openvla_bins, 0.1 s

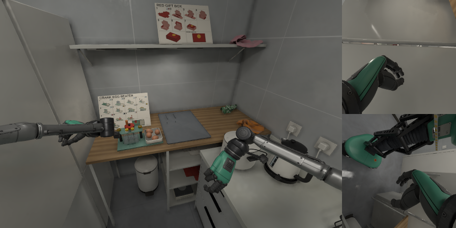R 153 258 539, -42 59 69, -38 58 -72, 49, tips 15 14 125, 24 78 125, 6 79 126, -10 40 66, -21 39 59. L -443 114 569, -76 65 -4, 59 65 -48, 3, tips 15 -37 124, 23 -55 125, 6 -55 125, -10 -40 66, -21 -39 59. Base. Head 0 28. Camera 1543, 0 -88 -47

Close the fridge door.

128 128 128 128 128 128 130 128 128 128 128 128 128 128 128 128 128 128 128 128 128 128 115 122 123 119 118 125 9 128 128 128 128 128 128 128 128 128 128 128 128 128 128 128 128 128 128 128 128
